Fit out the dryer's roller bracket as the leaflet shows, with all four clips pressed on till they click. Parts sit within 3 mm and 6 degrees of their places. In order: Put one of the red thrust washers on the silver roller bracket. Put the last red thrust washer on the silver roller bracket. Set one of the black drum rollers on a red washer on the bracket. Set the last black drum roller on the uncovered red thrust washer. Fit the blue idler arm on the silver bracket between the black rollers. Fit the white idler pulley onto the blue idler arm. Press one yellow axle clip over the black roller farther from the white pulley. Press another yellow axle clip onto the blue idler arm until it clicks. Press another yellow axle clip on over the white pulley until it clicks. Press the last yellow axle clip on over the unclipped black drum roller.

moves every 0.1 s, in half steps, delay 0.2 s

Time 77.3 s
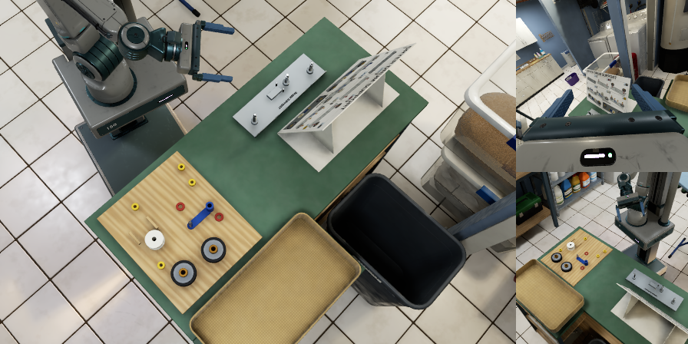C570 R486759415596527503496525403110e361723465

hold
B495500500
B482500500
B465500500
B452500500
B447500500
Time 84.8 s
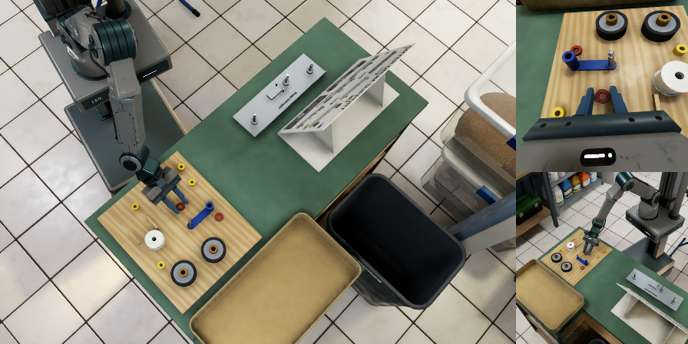C570 R445871350551574456434500425027e415750419

R499500499500500500490
hold
hold
hold
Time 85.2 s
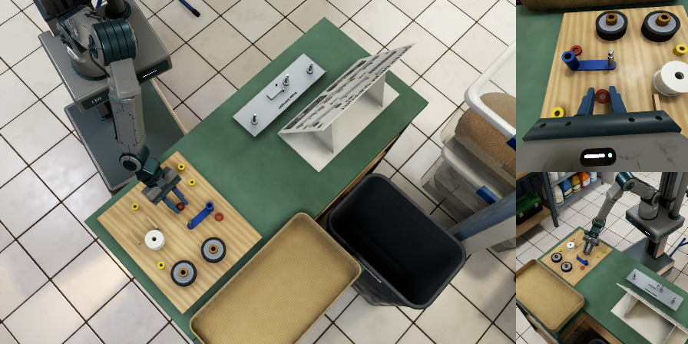C570 R445871350551574456434500425027e415750419

hold
R500486500
R501466501
R503436506
R510416512
R531420537500492500500
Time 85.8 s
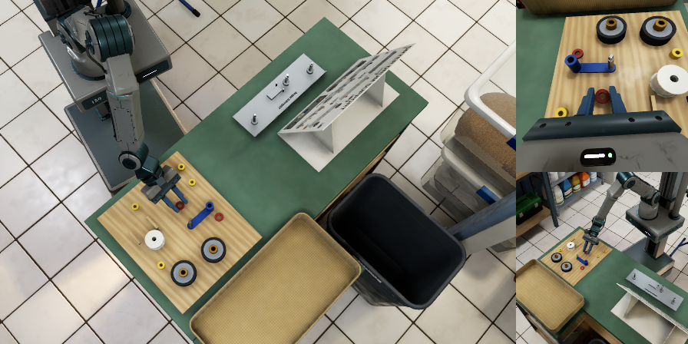C570 R445867350551574456434500425027e414748420

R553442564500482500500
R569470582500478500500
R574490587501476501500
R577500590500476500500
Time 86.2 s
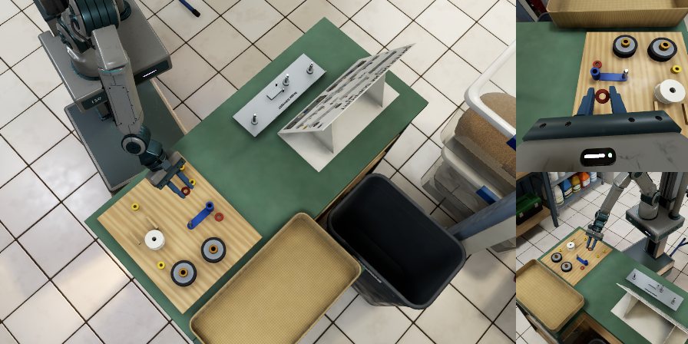C570 R452853359554574459440500420027e407737430

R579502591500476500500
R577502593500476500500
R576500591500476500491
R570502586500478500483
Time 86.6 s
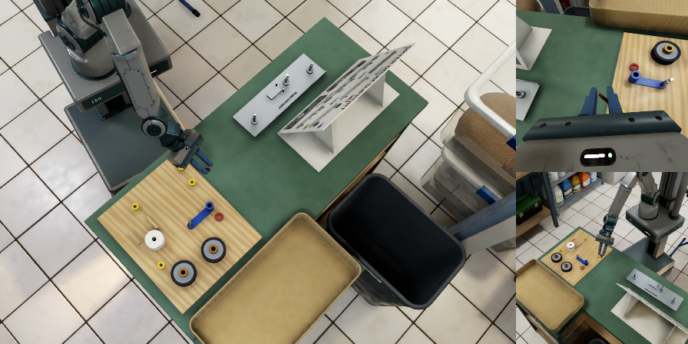C570 R468852378560574469454500411017e410735438

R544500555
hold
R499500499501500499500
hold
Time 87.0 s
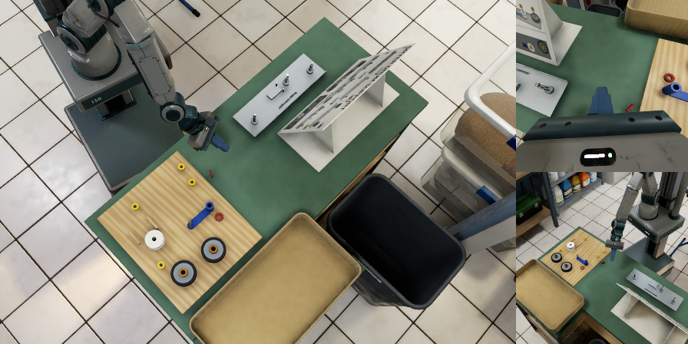C570 R480852392563574476465499406000e413735443

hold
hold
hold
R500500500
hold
